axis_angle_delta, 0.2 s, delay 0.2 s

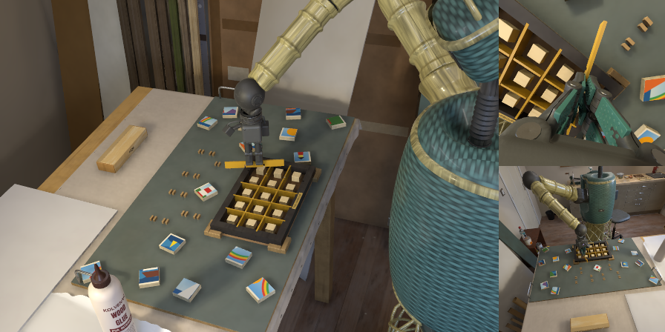R 650 -249 1013, 2 0 -100, 37 -93 1, 3. Base. Camera 86 961 2073, 34 -70 -63, -92 -38 -8

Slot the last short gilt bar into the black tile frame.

position: -6.3 0.3 -0.1; rotation: 0.02 0.03 -1.00 19.6; gripper: 0.0
base: 0.0 0.0 0.0
